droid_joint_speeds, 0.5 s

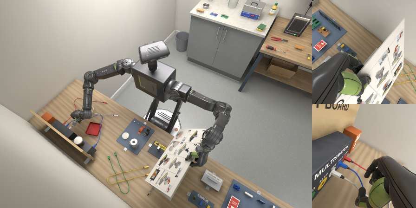R joints 76 47 -95 82 34 -96 133, 566 -433 95, 24 -23 -94, 2 -97 24, 14, tips 17 27 106, 17 67 108, 7 44 74, -10 40 66, -21 39 59. L joints 5 96 27 86 -79 93 -105, 413 502 404, 22 -66 -72, -49 -71 50, 0, tips 22 -46 121, 23 -59 124, 6 -52 122, -10 -43 56, -22 -42 51. Torso joints 437. Base. Camera 680 542 1364, -41 -34 -85, -57 82 -5

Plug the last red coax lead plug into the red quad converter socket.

[-0.07, 0.44, -0.02, 0.53, -0.13, 0.37, -0.10, 0.86, 0.000, 0.000, 0.000, 0.000, 0.000, 0.000, 0.000, 0.000, 0.000, 0.000, 0.000, 0.000, 0.000, 0.000, 0.000, 0.01, -0.01, 0.00, 0.01, -0.01, 0.01, 0.01, 1.00, 0.000, 0.000, 0.000, 0.000, 0.000, 0.000, 0.000, 0.000, 0.000, 0.000, 0.000, 0.000, 0.000, 0.000, 0.000, 0.000, 0.000, 0.000, 0.000]
